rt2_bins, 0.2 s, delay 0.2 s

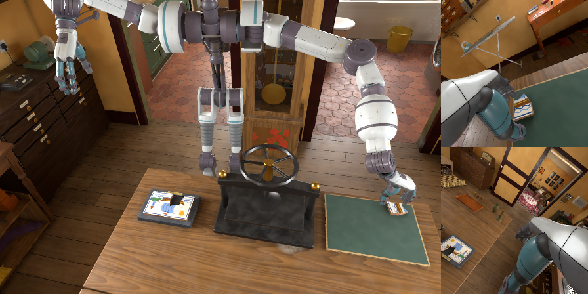R 561 -408 580, 0 0 -100, 100 0 0, 119, tips 21 -14 152, 30 130 154, 6 130 155. L 616 800 63, -1 0 -100, 21 -98 0, 72, tips 22 -12 153, 30 -104 155, 5 -104 155. Base. Camera 1468 242 1098, -73 -13 -67, -12 99 -6

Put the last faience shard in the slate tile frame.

0 128 128 128 128 128 128 0 128 128 128 128 128 128 128 128 128 129 128 128 128 128 128 101 128 128 128 128 128 128 128 128 128 128 128 128
